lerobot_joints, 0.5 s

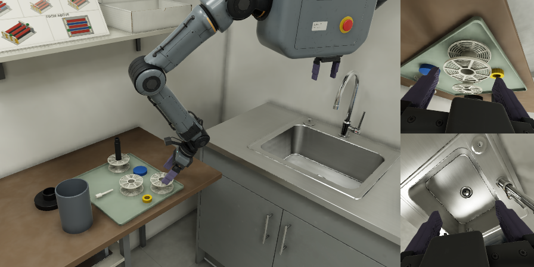R joints -45 120 9 129 -46 -6 141, 314 -380 371, 0 0 -100, 0 -100 0, 94. L joints 10 53 -87 93 7 -72 -33, 205 403 75, 20 54 -82, -94 35 0, 94. Torso joints 762. Base. Camera -923 738 888, 81 -34 -47, -37 -93 4
{"right_j1.pos": -44.7, "right_j2.pos": 120.2, "right_j3.pos": 8.8, "right_j4.pos": 129.2, "right_j5.pos": -45.9, "right_j6.pos": -5.9, "right_j7.pos": 141.3, "right_grip.pos": 100, "left_j1.pos": 10.0, "left_j2.pos": 53.3, "left_j3.pos": -86.7, "left_j4.pos": 93.5, "left_j5.pos": 7.3, "left_j6.pos": -72.4, "left_j7.pos": -32.7, "left_grip.pos": 100, "t1.pos": 761.7, "forward.pos": 0.0, "left.pos": 0.0, "turn_left.pos": 0.0}

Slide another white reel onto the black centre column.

{"right_j1.pos": -44.6, "right_j2.pos": 120.2, "right_j3.pos": 8.7, "right_j4.pos": 129.2, "right_j5.pos": -45.9, "right_j6.pos": -5.8, "right_j7.pos": 141.3, "right_grip.pos": 100, "left_j1.pos": 9.9, "left_j2.pos": 52.7, "left_j3.pos": -86.6, "left_j4.pos": 92.1, "left_j5.pos": 7.2, "left_j6.pos": -71.6, "left_j7.pos": -32.6, "left_grip.pos": 100, "t1.pos": 761.7, "forward.pos": 0.0, "left.pos": 0.0, "turn_left.pos": 0.0}
